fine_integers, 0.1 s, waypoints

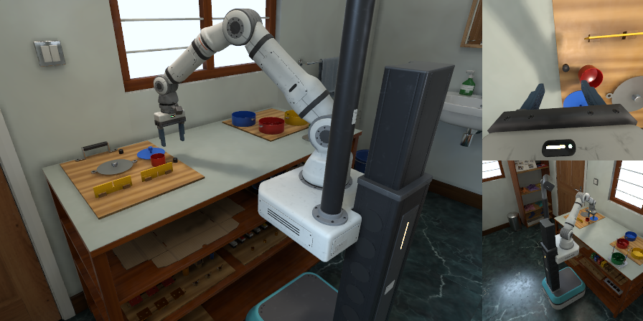R 608 265 95, 0 -1 -100, -8 100 -1, 73. Base. Camera -453 713 541, 72 -54 -43, -60 -80 -1
60761,26525,9456,-1287,31370,-113,7347,0,0,0

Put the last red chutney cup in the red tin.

60820,29641,9039,-1553,31345,-55,7347,45,0,1
